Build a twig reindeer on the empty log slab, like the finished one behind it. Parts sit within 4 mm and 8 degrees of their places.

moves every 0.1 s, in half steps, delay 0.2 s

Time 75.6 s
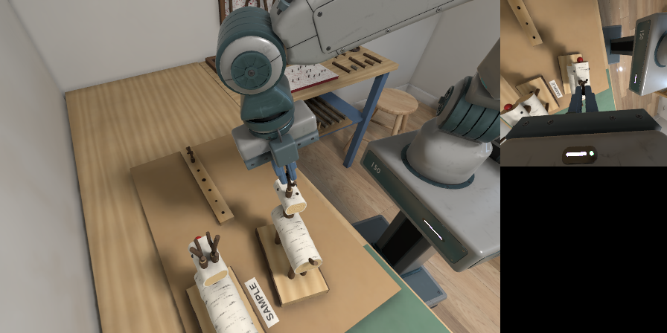C547 R519589323528596510592471527006e586502322

hold
hold
R500502500500500500510
hold
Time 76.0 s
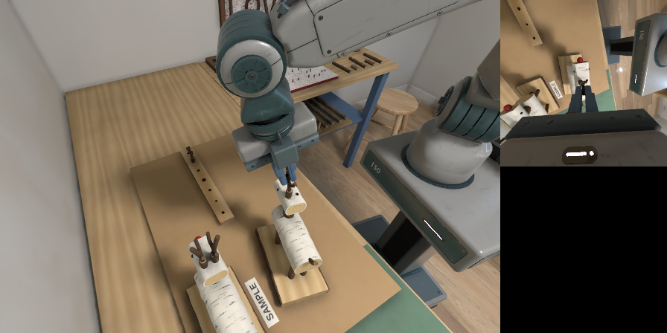C547 R519589323528596510592471527006e586502322

hold
hold
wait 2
R496482499
R491466498
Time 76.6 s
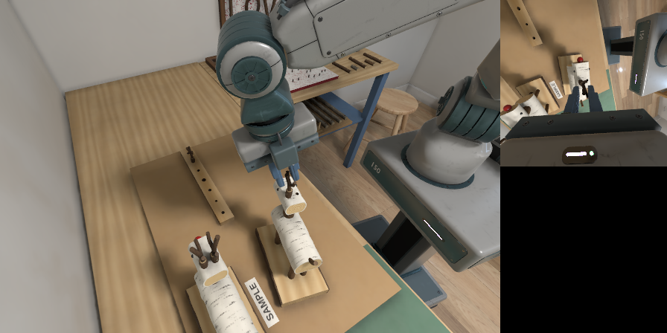C547 R519589323528596510592471527016e586502322

R486458501
R481464507502498501500
R467484522506496502500
R454506540513494503500e470526480
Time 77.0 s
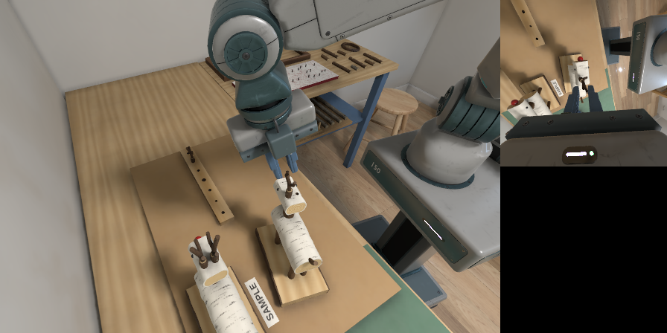C547 R517582323527596510592471528016e585501323

R441528555522490505500
R435538566529486509500
R434544570534482510500
R433546572534482510500
